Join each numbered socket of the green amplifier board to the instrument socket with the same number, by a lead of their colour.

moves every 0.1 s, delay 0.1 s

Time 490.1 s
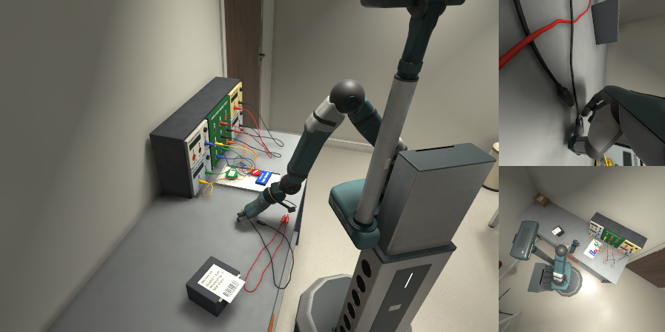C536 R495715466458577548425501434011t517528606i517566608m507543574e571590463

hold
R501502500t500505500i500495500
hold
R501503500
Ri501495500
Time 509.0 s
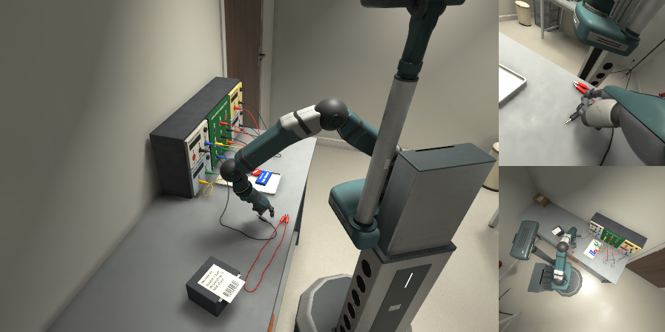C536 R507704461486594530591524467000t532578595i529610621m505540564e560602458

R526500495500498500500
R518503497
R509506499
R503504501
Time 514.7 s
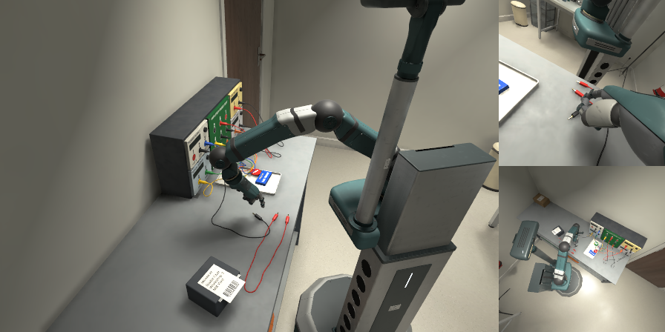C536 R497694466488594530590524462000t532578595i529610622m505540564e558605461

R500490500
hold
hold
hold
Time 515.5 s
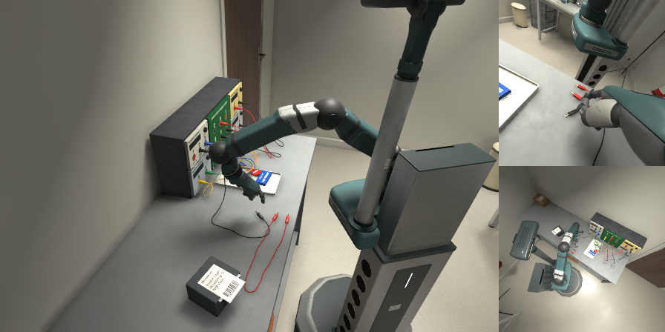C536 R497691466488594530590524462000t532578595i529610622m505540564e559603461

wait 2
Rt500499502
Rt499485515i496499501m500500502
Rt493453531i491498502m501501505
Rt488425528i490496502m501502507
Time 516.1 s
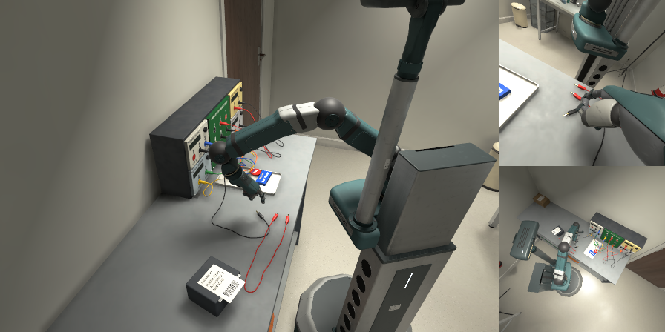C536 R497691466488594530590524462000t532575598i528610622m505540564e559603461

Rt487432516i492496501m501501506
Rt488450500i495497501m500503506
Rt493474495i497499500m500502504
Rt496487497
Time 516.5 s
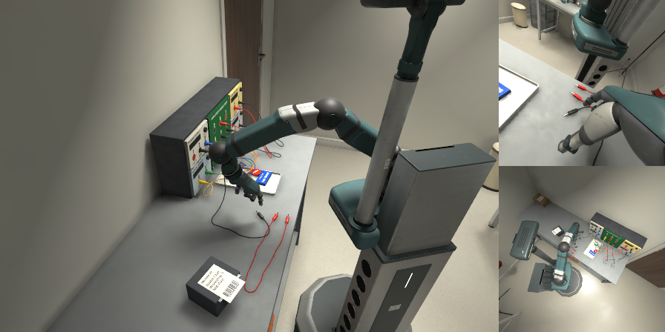C536 R497691466488594530590524462058t519501626i517606624m506542572e559603461

hold
hold
hold
hold
R505503498502503497500t500514501i500491500
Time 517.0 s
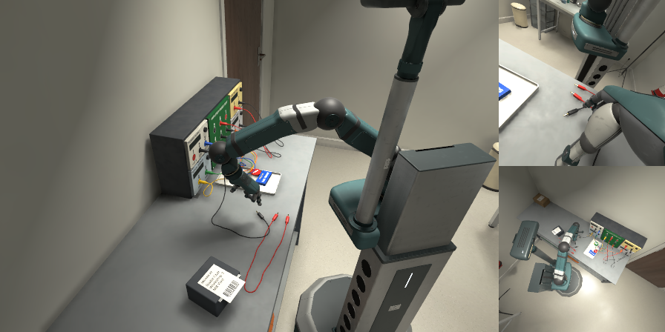C536 R497691466488594530590524462070t515488623i516602625m506544574e559603461

R511507495504505493500t500516500i500489500
R517511492506508489500t500515498i500489499
R522514490509510485500t500510493i500490489
R527518487513511482500t500512486i500487482
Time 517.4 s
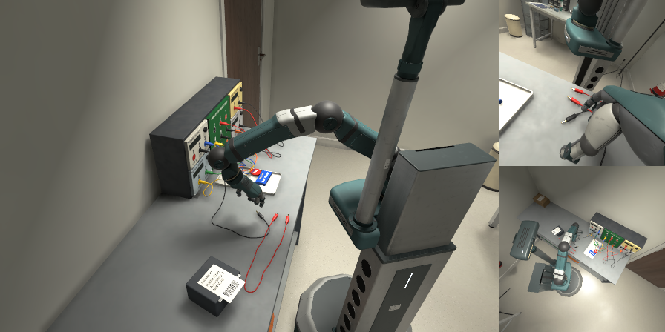C536 R502693464500593536589517457049t516503623i516591625m506544574e557606459

R530521486515511480500t500510485i500489484
R528519488516509482500t501511489i501490492
R525517491514507484500t501512494i501490498
R519513493511505489500t501510498i501490500
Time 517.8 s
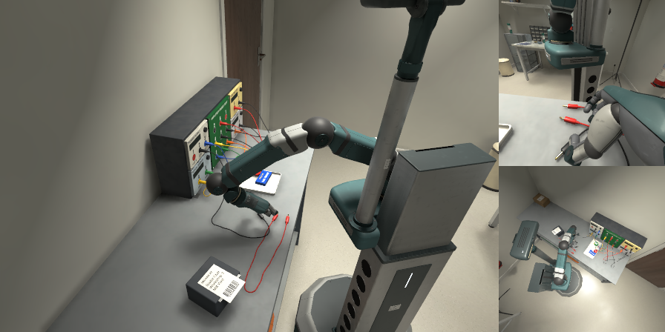C536 R515701459531579553584504445029t516516608i516576608m506544574e551617454

R512508496508503493500t501509499i501495499
R506504498504502496500t500501500i500499499
Rt500499499i501496498m500500498
Rt500499500i500498500m500501500
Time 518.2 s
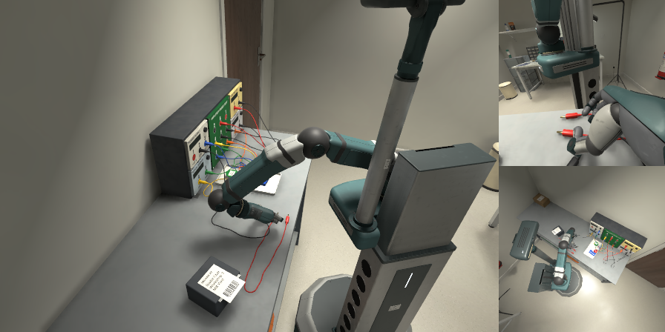C536 R521705457543568560581501441014t517527606i517568607m506544574e548623452

Rt500502500m500500501
Rt500502500i500498500m500500501
R501501501t500502500i500500501
R503505504t500503499i500496499m500500499
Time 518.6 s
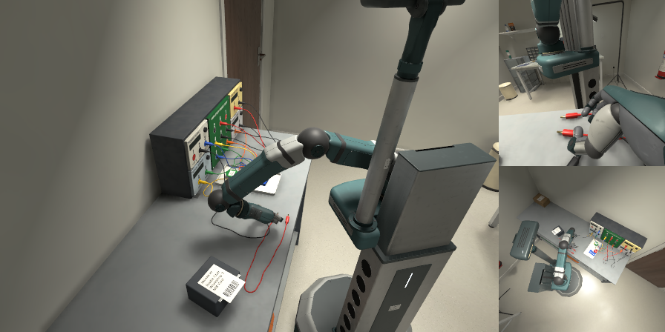C536 R521705457543568560581500441012t517527606i518565607m506544574e548623452

R505511508500502500500t500501500i500501500m499500500
R506515510500502500500i500501500m500500501
R505516509500502500500m500500501
R503514506
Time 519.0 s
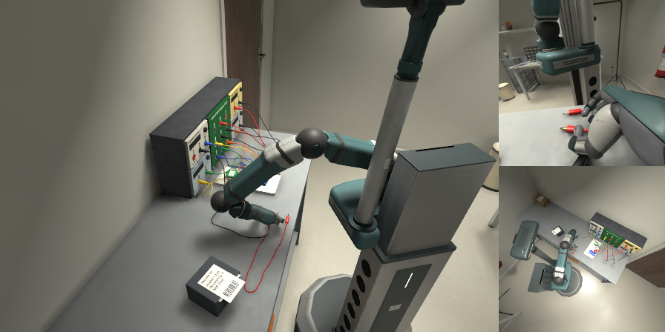C536 R524710460545568559579500439011t517528606i518565607m506543574e548624454

R502512503
R501511501500500500500
R500510500t500505500i500495500
R500508500
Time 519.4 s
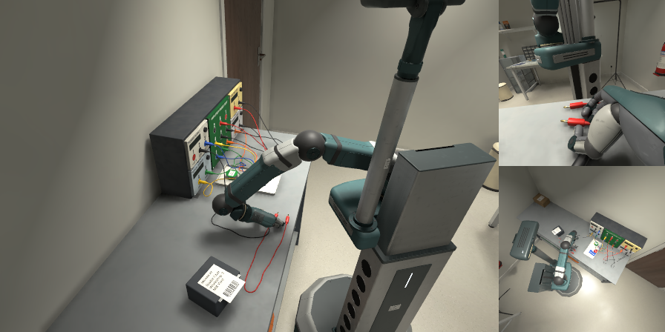C536 R524715461546567558579500438011t518529606i518566607m506543575e546627455

R500506500
Rt498503500i501495500
hold
Ri500496501
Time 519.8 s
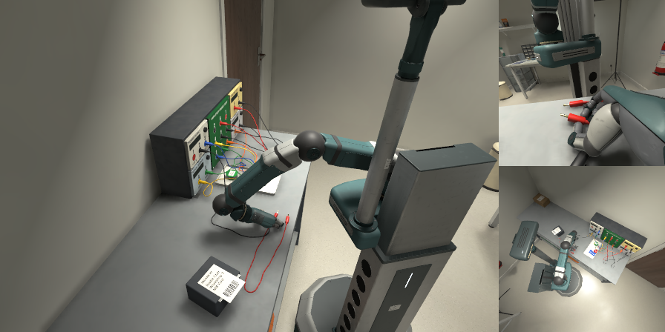C536 R524716462545568558579501438004t520533607i518560607m506543574e546628455

Rt497503500i499501501
Rt498500499i500499499
Rt498504497i501495497m500500498
R500503499t499508496i502491496m500500497
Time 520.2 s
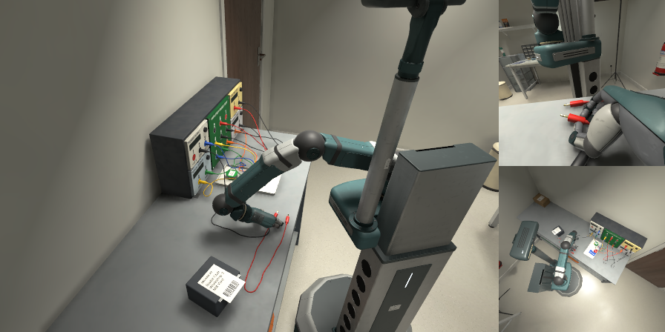C536 R524716462545568558579500438003t520533606i518559607m506543574e546628455

R500495500501501500500t499509496i502490496m500500497
R500485501502502502500t499509496m500500497
R500472503504504503500t500508496i501492497m500500497
R500464505506506505500t500505498i500495498m500500497
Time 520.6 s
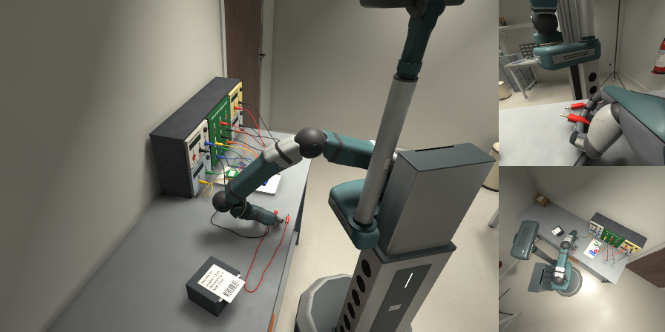C536 R524711462544568558577503437001t519534606i520557607m506544570e547625455

R497464508510510508500t499504498i499496498m500500497
R493468510515515510500i500496498m500500497
R490475511518520511500t500506497i501495498m500500497
R489480511520522511500t500507497i501494497m500500497
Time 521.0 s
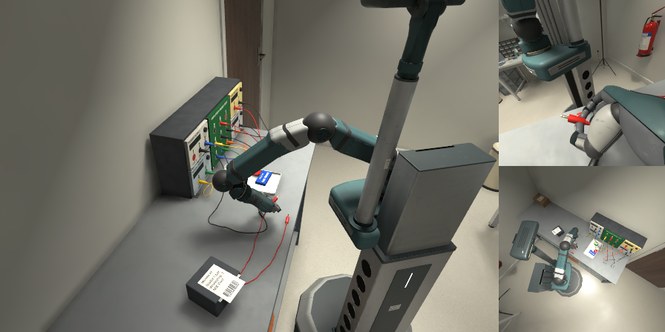C536 R522697466547563561563525426001t518534606i519557607m506544567e552613458

R488483511520524511500t500508496i501493496m500500497
R488484511519525511500t500507497i501494497m500501498
R488486511518525511500t500506497m500501498
R488487510518526511500t501504498i501496498
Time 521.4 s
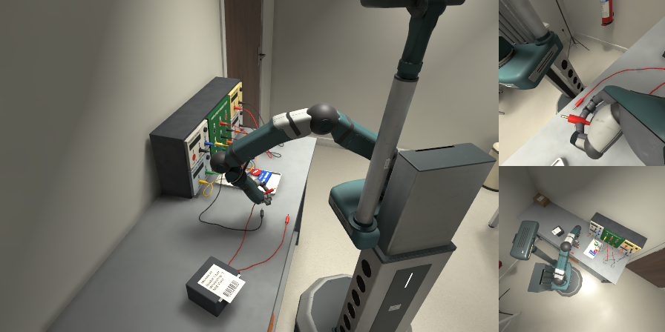C536 R517689471560554559527556422001t518534606i519557607m506544563e555608463

R488487509517527510500t500504498
R488488509516527510500
R489488509515528510500
R490489508515528509500
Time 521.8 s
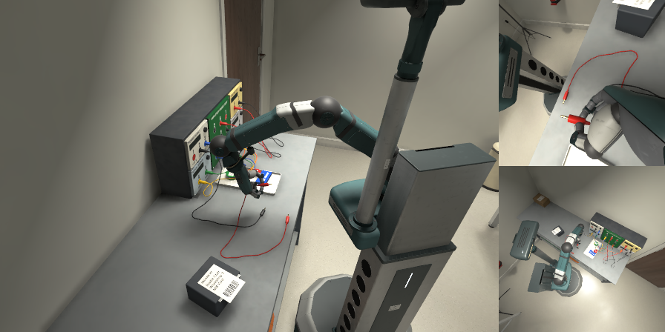C536 R512683475574551544487576436002t518534606i519557607m506545562e558604467

R489489508514529509500
R489490507513529509500
R490490507512530509500t501506497i501494497
R490490507511530509500t500505498i500495498
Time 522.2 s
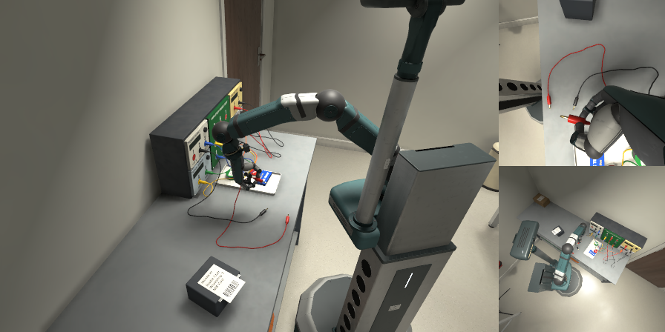C536 R508679477582554520454582467002t518534606i519557607m506545562e561600470

R491490507510530509500t501506497i501495497
R491490507509531509500t500507497i501494497
R491490507509531509500t500508496i501493496
R491491507508531509500t500509495i501492496
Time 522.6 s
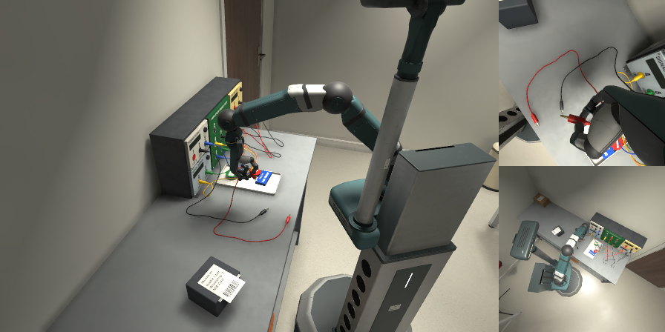C536 R503675480576564491436577505002t518534606i519557607m506545562e566595473

R491491506507531509500t501510495i502491496
R491491506506531510500
R491492506505532510500i502490495
R490492507503532509500
